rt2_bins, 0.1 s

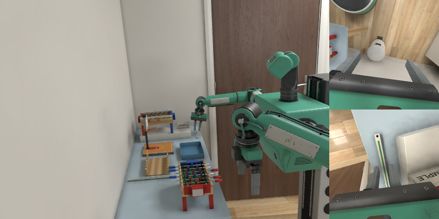R 354 -745 804, 18 -2 -98, 98 -11 18, 22. L 395 434 1072, 0 0 -100, 0 100 0, 110. Base. Camera 665 1196 1550, -4 -96 -28, -99 7 -9

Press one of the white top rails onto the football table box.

0 127 120 124 128 128 128 203 128 128 128 128 128 128 0 128 128 128
